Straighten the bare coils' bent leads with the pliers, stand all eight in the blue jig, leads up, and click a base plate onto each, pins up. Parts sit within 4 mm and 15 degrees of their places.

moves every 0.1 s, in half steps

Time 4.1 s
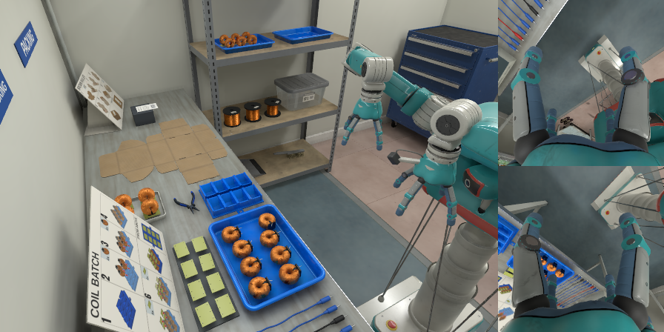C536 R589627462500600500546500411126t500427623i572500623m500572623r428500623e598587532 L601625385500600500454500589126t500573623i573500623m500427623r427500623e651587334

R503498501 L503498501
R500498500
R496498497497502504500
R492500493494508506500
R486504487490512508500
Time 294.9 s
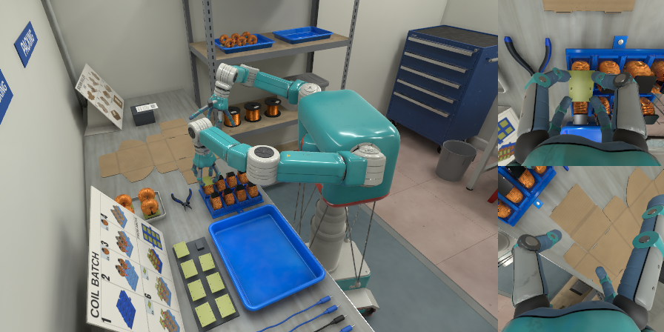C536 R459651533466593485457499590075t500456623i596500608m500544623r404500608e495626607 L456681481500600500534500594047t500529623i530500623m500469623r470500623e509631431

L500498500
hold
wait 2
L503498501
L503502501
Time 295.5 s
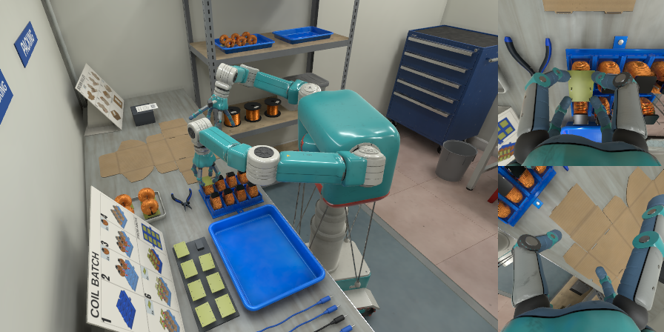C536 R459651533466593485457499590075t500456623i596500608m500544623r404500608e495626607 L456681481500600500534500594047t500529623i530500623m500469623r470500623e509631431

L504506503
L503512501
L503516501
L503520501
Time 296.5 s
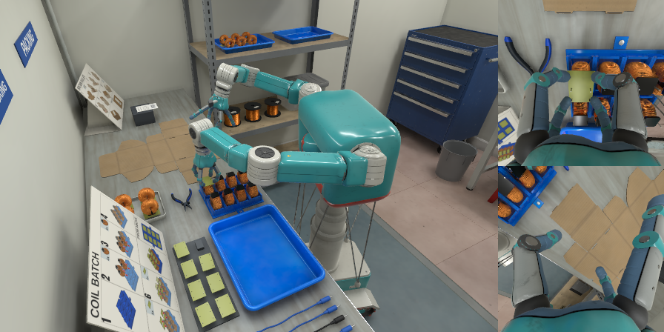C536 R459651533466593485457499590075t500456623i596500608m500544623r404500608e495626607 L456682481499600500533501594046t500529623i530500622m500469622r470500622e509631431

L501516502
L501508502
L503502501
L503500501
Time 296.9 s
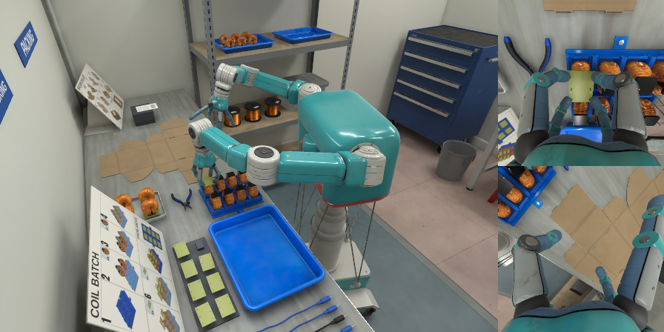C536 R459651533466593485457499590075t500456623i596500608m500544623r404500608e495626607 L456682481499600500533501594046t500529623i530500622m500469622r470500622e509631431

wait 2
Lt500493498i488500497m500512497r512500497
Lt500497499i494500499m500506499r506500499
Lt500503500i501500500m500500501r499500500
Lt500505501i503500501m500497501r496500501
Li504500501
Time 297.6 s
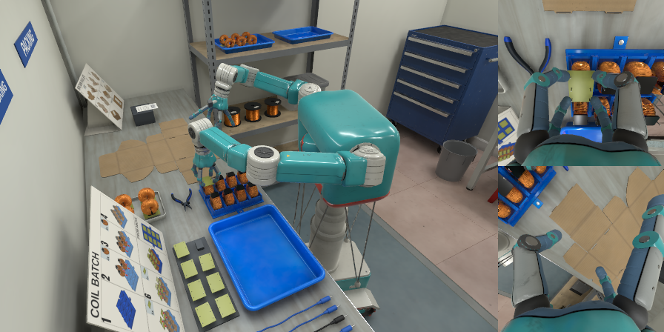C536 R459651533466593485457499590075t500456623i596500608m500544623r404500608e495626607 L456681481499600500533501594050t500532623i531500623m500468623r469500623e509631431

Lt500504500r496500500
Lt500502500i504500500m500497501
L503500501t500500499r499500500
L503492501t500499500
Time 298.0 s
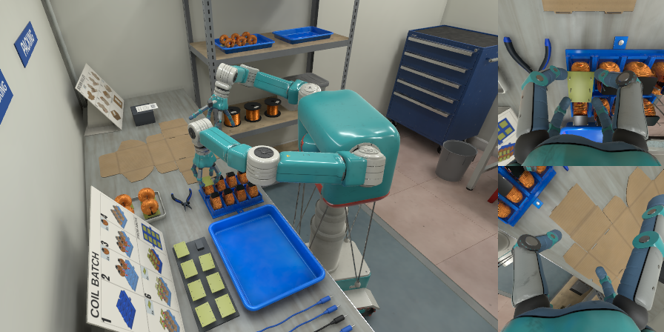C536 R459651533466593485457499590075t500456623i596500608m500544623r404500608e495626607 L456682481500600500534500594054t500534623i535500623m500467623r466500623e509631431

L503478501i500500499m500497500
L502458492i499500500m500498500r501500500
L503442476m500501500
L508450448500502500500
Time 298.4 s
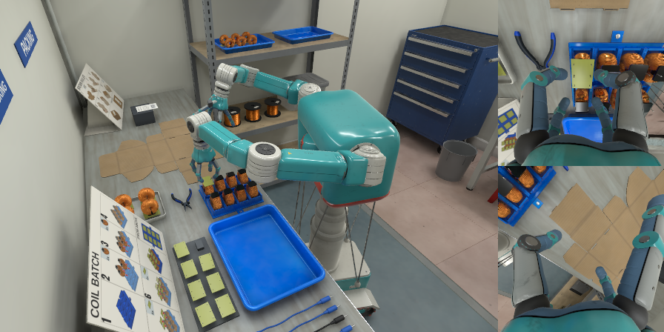C536 R459651533466593485457499590075t500456623i596500608m500544623r404500608e495626607 L456673478500600500534500594055t500533623i534500623m500465623r466500623e509627429

L511476416500504500500i499500500
L513498395500504500500
L512504390502504499500
L513504392
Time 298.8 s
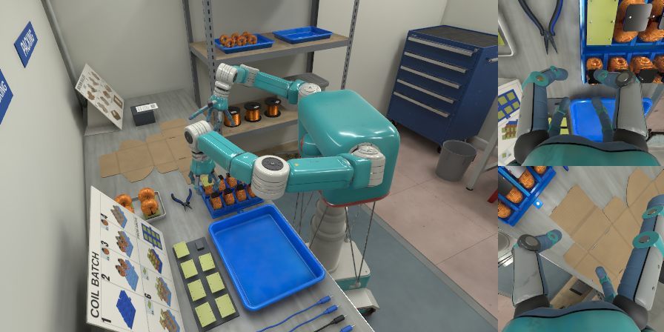C536 R459651533466593485457499590075t500456623i596500608m500544623r404500608e495626607 L458672459500600500536500593054t500533623i534500623m500466624r466500623e513627411

L513502392500502500500
L514504389500504500500
L512506390
L513510392499502498500
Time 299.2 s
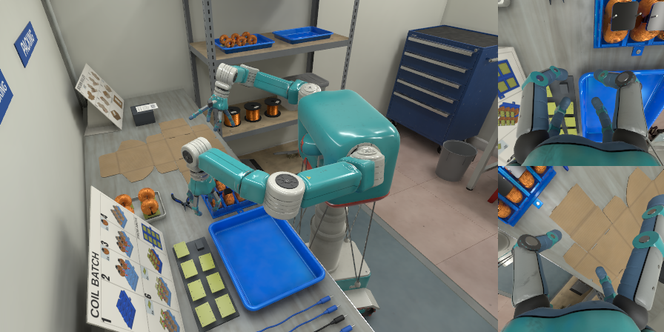C536 R459651533466593485457499590075t500456623i596500608m500544623r404500608e495626607 L461674432500600501538499592053t500533623i534500623m500466624r466500623e521628394

L513514392
L514520394
L512524397500502500500
L510524407
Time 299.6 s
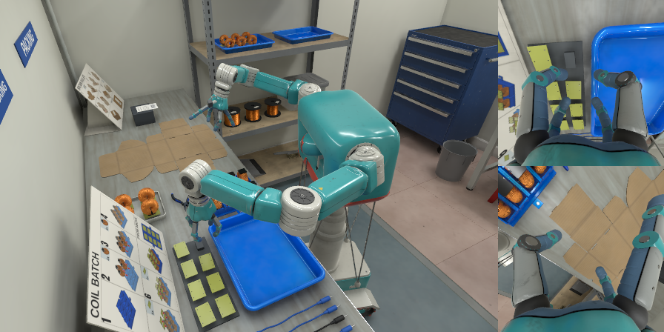C536 R459651533466593485457499590075t500456623i596500608m500544623r404500608e495626607 L463679410500600501539499592053t500533623i534500623m500466624r466500623e529630383

L510520419
L508514441
L506508460
L504504477
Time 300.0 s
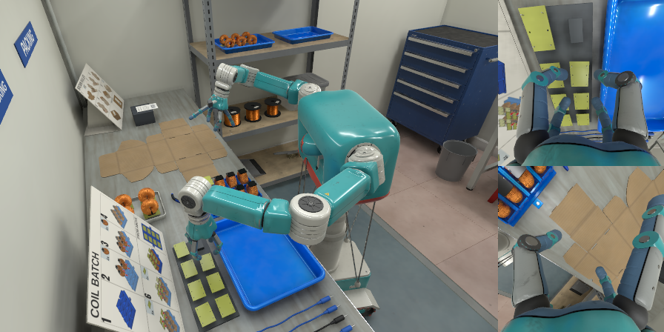C536 R459651533466593485457499590075t500456623i596500608m500544623r404500608e495626607 L465682398500600501540499592053t500533623i534500623m500466624r466500623e534632378

hold
hold
hold
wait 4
L500516500t500503500i503500500m500497500r497500500
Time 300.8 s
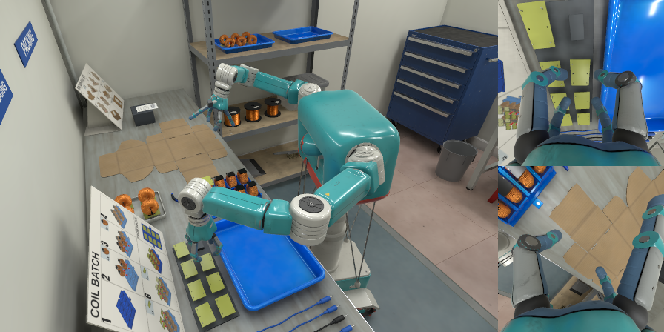C536 R459651533466593485457499590075t500456623i596500608m500544623r404500608e495626607 L465683397500600501539499592053t500533623i534500623m500466624r466500623e535632377

L500536500498500501500
L500546500
L500542500
L502532499
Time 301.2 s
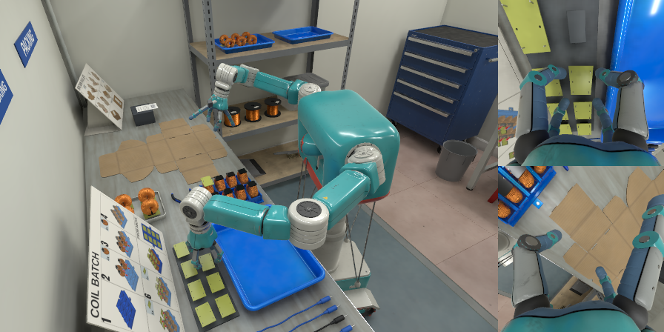C536 R459651533466593485457499590075t500456623i596500608m500544623r404500608e495626607 L464691397500600500539500592059t500536623i537500623m500464624r464500623e534636377

L502520499
L503508501
L501500502
hold
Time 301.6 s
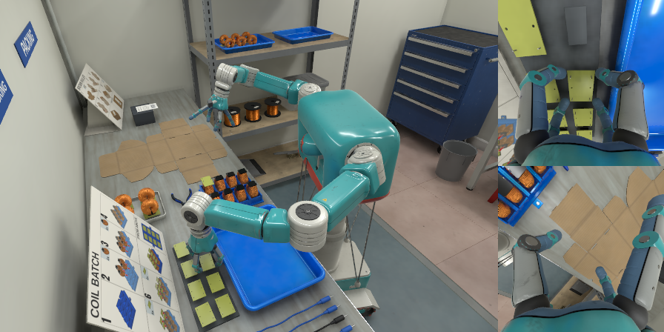C536 R459651533466593485457499590075t500456623i596500608m500544623r404500608e495626607 L464695397500600500539500592059t500536623i537500623m500464624r464500623e534638377

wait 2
Lt500495500i492500500m500506500r505500500
Li490500500
Lt500495500i495500500r505500500
Lt500495500i495500500m500506500r505500500
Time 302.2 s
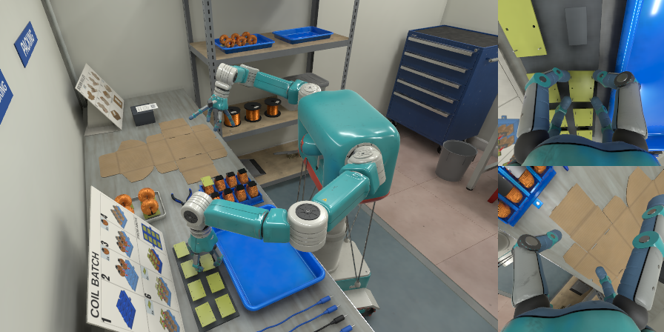C536 R459651533466593485457499590075t500456623i596500608m500544623r404500608e495626607 L464695397500600500539500592049t500531623i530500623m500469624r468500623e534638377

Lt500495500r505500500
Lt500498499i496500499m500504499r504500499
Lt500495498i491500497m500509497r509500497
Lt500492497i486500495m500514495r514500495
hold
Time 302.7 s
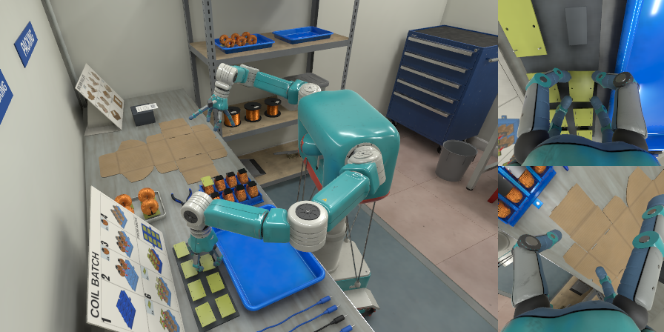C536 R459651533466593485457499590075t500456623i596500608m500544623r404500608e495626607 L464695397500600500539500592047t500530623i529500623m500470624r469500623e534638377

hold
L502482499
L502464499
L501442502
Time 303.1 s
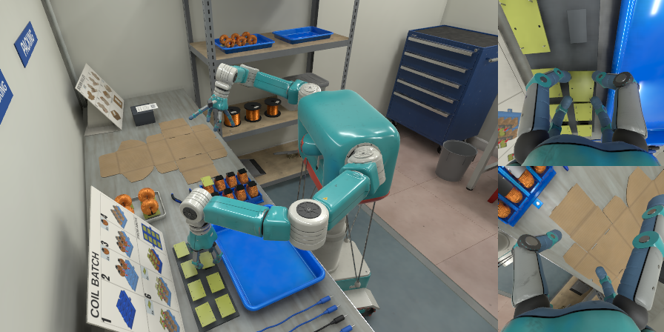C536 R459651533466593485457499590075t500456623i596500608m500544623r404500608e495626607 L464690397500600500539500592046t500530623i529500623m500470623r468500623e534636377

L501428506
L504420532500498500500
L508426564500496500500
L511440590500494500500
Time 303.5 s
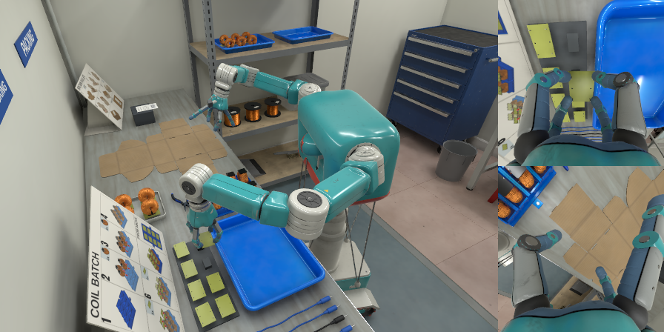C536 R459651533466593485457499590075t500456623i596500608m500544623r404500608e495626607 L465675407500600500538500593046t500530623i529500623m500470623r468500623e533629379

L513456602500492500500
L514470609500494500500
L513478610500496500500e468484541
L514488611
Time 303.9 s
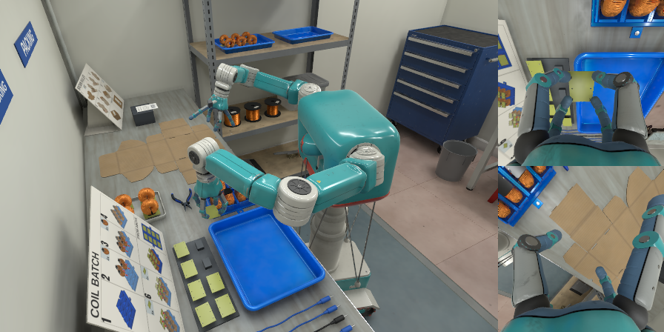C536 R459651533466593485457499590075t500456623i596500608m500544623r404500608e495626607 L468669430500600500534500594046t500530623i529500623m500470623r468500623e527626386

L513496610500498500500
L511500594
L509502578
L508500555
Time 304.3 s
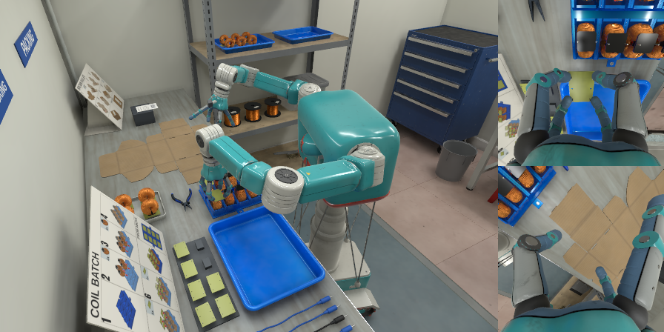C536 R459651533466593485457499590075t500456623i596500608m500544623r404500608e495626607 L469670447500600499533501594046t500530623i529500623m500470623r468500623e520625396

L506500536
L504498516
hold
hold
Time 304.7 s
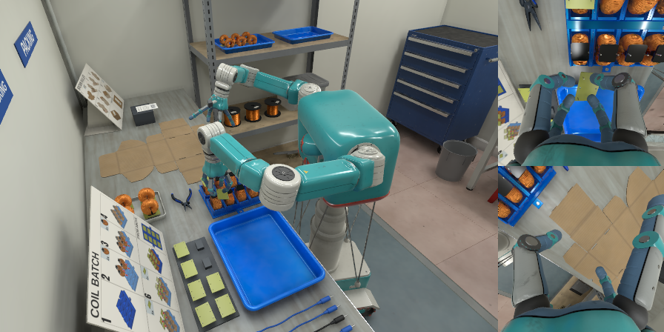C536 R459651533466593485457499590075t500456623i596500608m500544623r404500608e495626607 L470670452500600499533501594031t500524621i519500620m500480620r479500620e519625399

Lt500493498i494500498m500509497r507500498
Lt500503502i509500504m500492503r493500504
hold
Lt500505502
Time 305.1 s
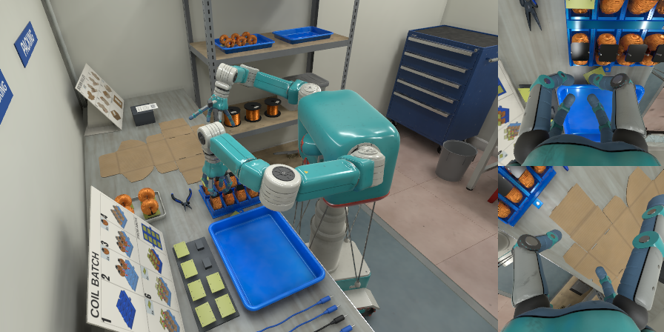C536 R459651533466593485457499590075t500456623i596500608m500544623r404500608e495626607 L470670452500600500533500594033t500524622i522500622m500478622r477500622e519625399

hold
hold
Lr497500499
Lr494500501
hold
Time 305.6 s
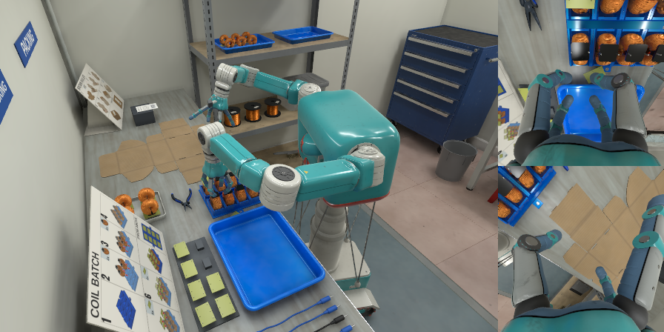C536 R459651533466593485457499590075t500456623i596500608m500544623r404500608e495626607 L470670452500600500533500594039t500527623i526500623m500474623r471500624e519625399

Lr494500501
Lr494500501
Lr494500501
Lr494500501
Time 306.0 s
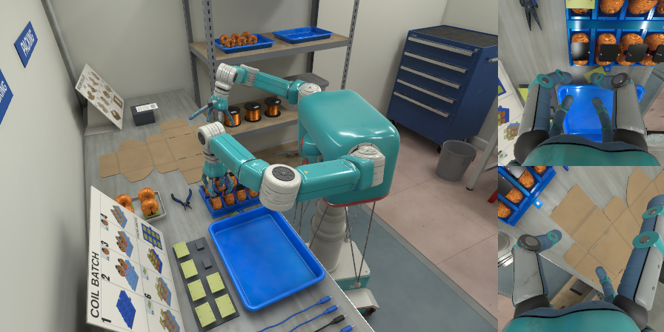C536 R459651533466593485457499590075t500456623i596500608m500544623r404500608e495626607 L470670452500600500533500594039t500527623i526500623m500474623r464500625e519625399

Lr494500500
Lr494500500
Lr494500500
Lr494500500
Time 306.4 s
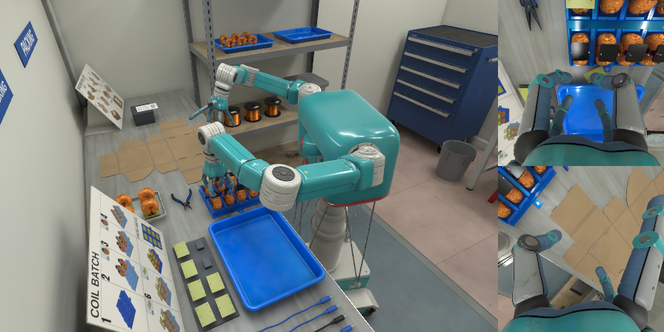C536 R459651533466593485457499590075t500456623i596500608m500544623r404500608e495626607 L470670452500600500533500594039t500527623i526500623m500474623r457500625e519625399

Lr494500500
L502498499501498502500r494500500
L500498496499490510500r494500500
L498500488497482520500r494500500
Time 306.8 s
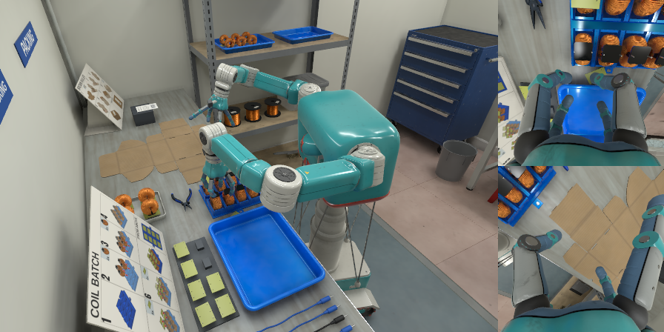C536 R459651533466593485457499590075t500456623i596500608m500544623r404500608e495626607 L470670451495600499529502596039t500527623i526500623m500474623r451500625e519625398

L495502482499472530500r494500499
L493504479500464537500r494500499
L494504476497460540500r494500499
L493504474497460540500r494500499
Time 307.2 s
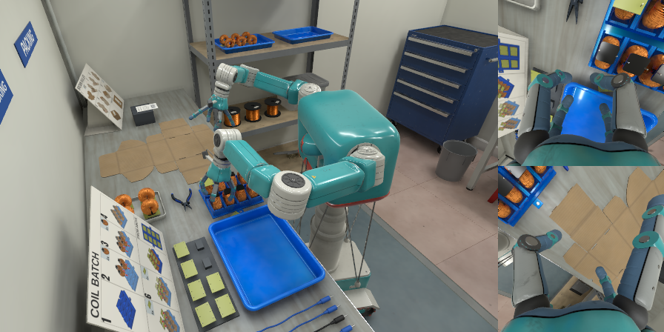C536 R459651533466593485457499590075t500456623i596500608m500544623r404500608e495626607 L467671446469595493501508600039t500527623i526500623m500474623r444500624e524625391

L492504477498460542500r494500499
L490506478498460542500r494500499
L492506477498460542500r494500499
L492506477499460539500r494500499
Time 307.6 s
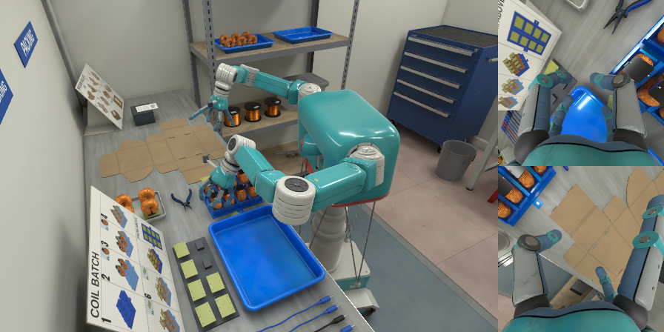C536 R459651533466593485457499590075t500456623i596500608m500544623r404500608e495626607 L464673441446581479470505595039t500527623i526500623m500474623r437500623e526626387

L493516483499468530500r494500498
L494528489498478522500r494500498
L499532494498488513500r494500498
L503524496r494500498
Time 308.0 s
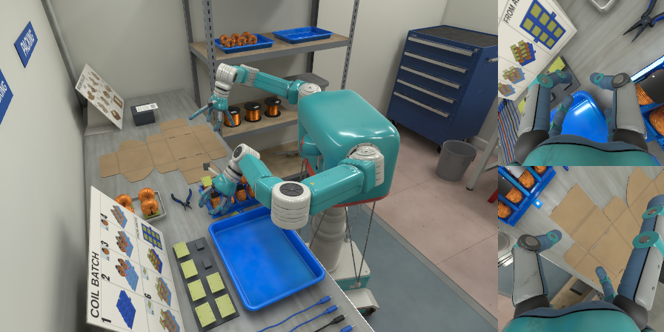C536 R459651533466593485457499590075t500456623i596500608m500544623r404500608e495626607 L463678438439573470456500590039t500527623i526500623m500474623r431500621e525630388

L503512501r494500498
Lr494500498
Lr494500498
Lr494500497
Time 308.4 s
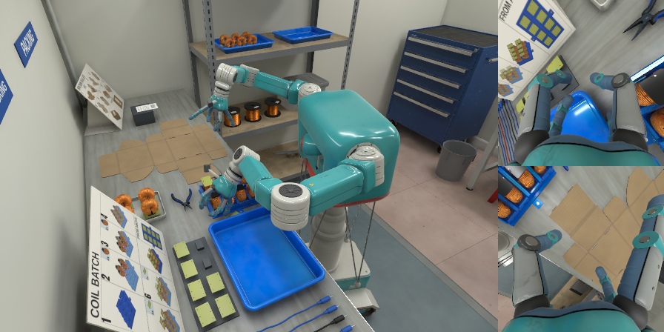C536 R459651533466593485457499590075t500456623i596500608m500544623r404500608e495626607 L463680438439573470456500590039t500527623i526500623m500474623r424500619e525632388

Lr495500497
Lr495500497
Lr495500497
Lr495500497
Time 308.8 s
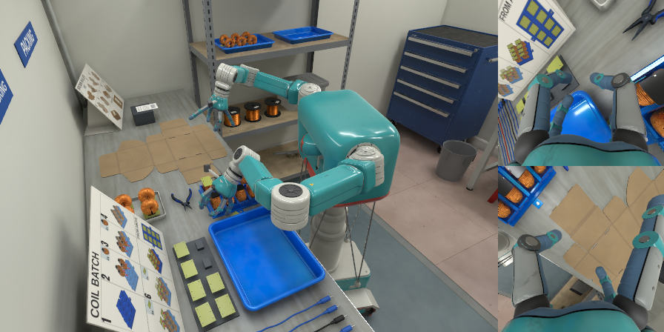C536 R459651533466593485457499590075t500456623i596500608m500544623r404500608e495626607 L463680438439573470456500590039t500527623i526500623m500474623r418500616e525632388

Lr496500498
hold
Lr498500499
L502500499r498500499
L502504499r498500499
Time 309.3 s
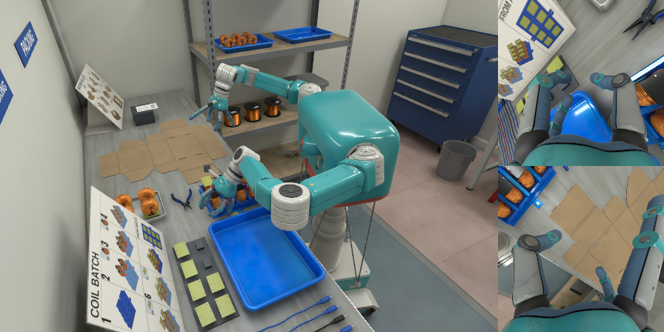C536 R459651533466593485457499590075t500456623i596500608m500544623r404500608e495626607 L463680438439573470456500590039t500527623i526500623m500474623r414500614e525632388

L502504499
L501504502r498500499
L501504502
L503504501
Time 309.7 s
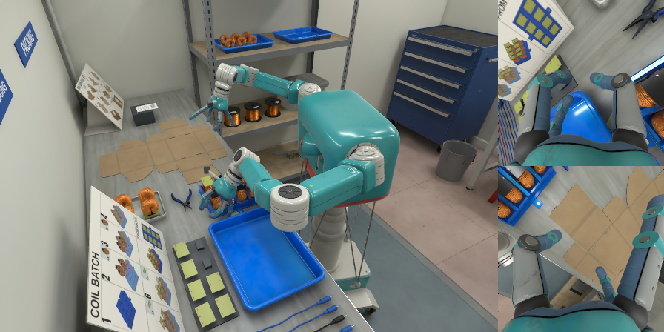C536 R459651533466593485457499590075t500456623i596500608m500544623r404500608e495626607 L463682438439573470456500590039t500527623i526500623m500474623r412500613e524633388

L502504499r499500499
L502504499r499500499
L502504499
L503504501r499500500
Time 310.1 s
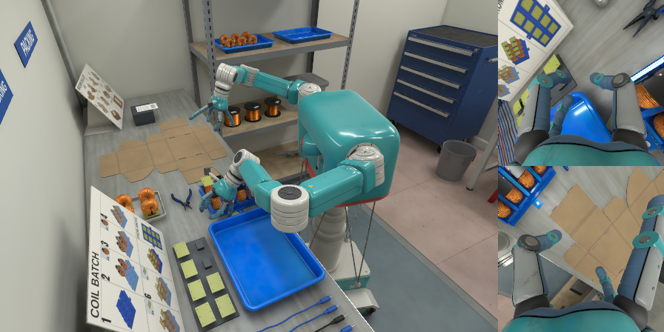C536 R459651533466593485457499590075t500456623i596500608m500544623r404500608e495626607 L463683438439573470456500590039t500527623i526500623m500474623r412500613e524633388

L503504501
L501504502
L501504502r498500499
L502504499
